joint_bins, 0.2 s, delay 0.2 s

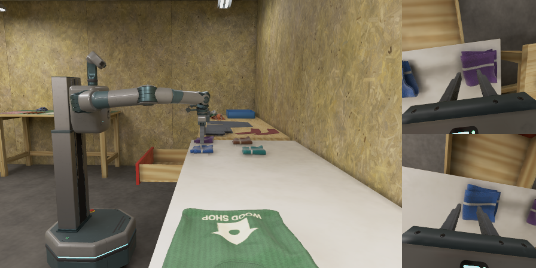R joints 98 22 -102 62 -73 80 -142, 765 -147 882, 0 14 -99, 1 99 14, 48. L joints 94 17 -94 57 88 -94 39, 775 177 884, 0 14 -99, 1 99 14, 47. Torso joints 602. Base. Camera 777 -1892 1206, -1 99 -16, 100 1 0

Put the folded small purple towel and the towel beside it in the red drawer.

123 127 127 127 126 123 127 95 123 128 126 127 126 133 128 94 130 128 128 128
